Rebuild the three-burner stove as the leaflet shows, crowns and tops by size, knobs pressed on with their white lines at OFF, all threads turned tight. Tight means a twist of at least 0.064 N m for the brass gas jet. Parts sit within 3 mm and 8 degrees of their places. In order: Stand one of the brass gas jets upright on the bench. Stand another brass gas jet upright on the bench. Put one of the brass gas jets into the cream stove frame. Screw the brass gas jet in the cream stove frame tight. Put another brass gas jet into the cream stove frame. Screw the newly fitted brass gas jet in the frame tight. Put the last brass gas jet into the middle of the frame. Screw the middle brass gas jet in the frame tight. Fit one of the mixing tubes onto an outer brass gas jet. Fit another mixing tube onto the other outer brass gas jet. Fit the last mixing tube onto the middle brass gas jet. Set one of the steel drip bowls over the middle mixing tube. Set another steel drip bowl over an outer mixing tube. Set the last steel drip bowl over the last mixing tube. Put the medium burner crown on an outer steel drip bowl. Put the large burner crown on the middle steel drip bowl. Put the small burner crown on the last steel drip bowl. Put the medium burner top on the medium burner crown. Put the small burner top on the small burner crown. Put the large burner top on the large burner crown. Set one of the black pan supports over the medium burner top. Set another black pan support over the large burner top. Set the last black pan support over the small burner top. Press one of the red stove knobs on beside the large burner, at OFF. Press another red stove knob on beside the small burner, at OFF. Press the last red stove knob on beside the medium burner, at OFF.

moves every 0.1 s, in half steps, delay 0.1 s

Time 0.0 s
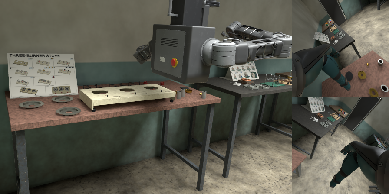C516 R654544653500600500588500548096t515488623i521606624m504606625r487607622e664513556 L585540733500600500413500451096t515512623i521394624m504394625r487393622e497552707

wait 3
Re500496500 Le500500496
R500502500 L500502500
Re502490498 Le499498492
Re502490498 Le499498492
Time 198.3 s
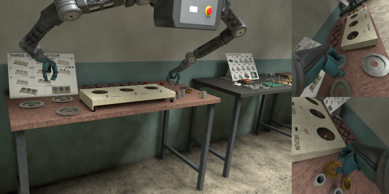C516 R558597697499600501404499529027t515526624i524568625m506568625r490541566e649492674 L372578591500600500452500412027t515474625i524432625m506432625r490460566e418485526

R521502506498484498500
R519502508498486498500
R521502510500486500500
R523502509500486500500
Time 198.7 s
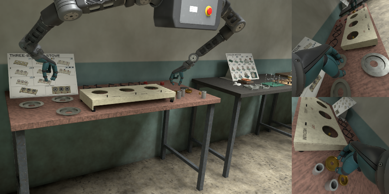C516 R564598699500600501401500517027t515526624i524568625m506568625r490541566e648485679 L372578591500600500452500412027t515474625i524432625m506432625r490460566e418485526

R523502509500484500500
R523502509500482500500
R523502509500482500500
R523500509500482500500
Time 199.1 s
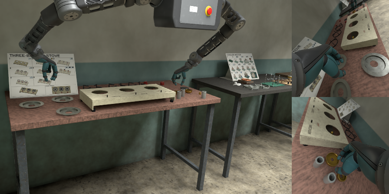C516 R568598702500600501400500507027t515526624i524568625m506568625r490541566e648483679 L372578591500600500452500412027t515474625i524432625m506432625r490460566e418485526

R532502514500476500500
R547504521500468500500
R557504525500462500500
R560502527500460500500
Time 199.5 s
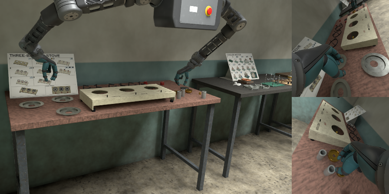C516 R575599704500600501400500491027t515526624i524568625m506568625r490541566e649484678 L372577591500600500452500412027t515474625i524432625m506432625r490460566e418485526

R557502525500458500500
R557504525500458500500
R559504525500460500500
R560504527500460500500
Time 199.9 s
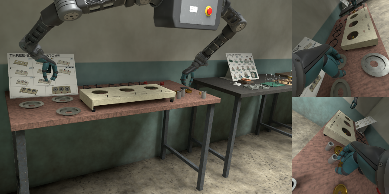C516 R587599710499600501407500463027t515526624i524568625m506568625r490541566e649485677 L372578591500600500452500412027t515474625i524432625m506432625r490460566e418485526

R562504527500460498500
R559504525500458498500
R560504527500460498500
R558504527500460500500
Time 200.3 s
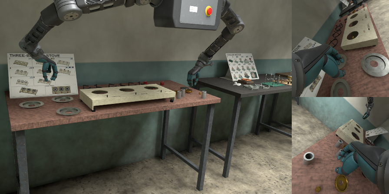C516 R599600715499600501421500439027t515526624i524568625m506568625r490541566e646489678 L372578591500600500452500412027t515474625i524432625m506432625r490460566e418485526

R553508524500460498500
R547514521502458498500e470522516
R534522514502462498500
R519528510500466500500
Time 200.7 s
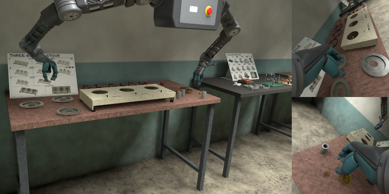C516 R610601720499600501441500419027t515526624i524568625m506568625r490541566e641493680 L372578591500600500452500412027t515474625i524432625m506432625r490460566e418485526

R506524503500476500500
R500514500500488498500
hold
hold
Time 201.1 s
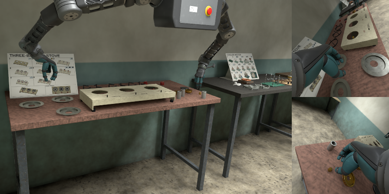C516 R612606721499600501456501410027t515526624i524568625m506568625r490541566e636498682 L371577591500600500452500412027t515474625i524432625m506432625r490460566e418485526

hold
R509518507
R515536510
R515546508
